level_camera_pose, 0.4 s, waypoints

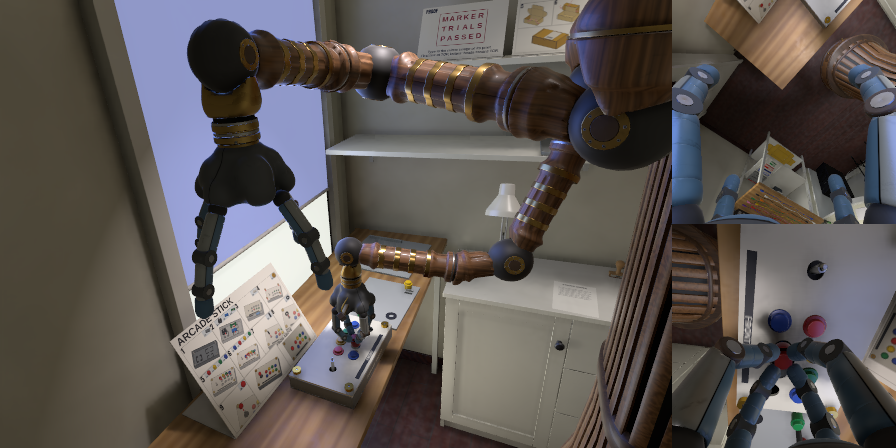R 1 777 961, 0 100 0, -47 0 88, 20, tips 0 -21 178, 19 -1 178, 0 19 178, -20 0 177. L -133 272 506, 0 100 0, 47 0 88, 195, tips 0 110 179, 110 0 179, 0 -110 179, -110 0 179. Base. Camera 1722, -3 39 92, 100 7 0
R500694490500600500453500588020t500500500i500500500m500500500r500500500 L467568376500600500547500588195t500500500i500500500m500500500r500500500 B500500500

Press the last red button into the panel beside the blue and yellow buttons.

R500697490500600500453500588005t500507496i490499495m501491495r507499496
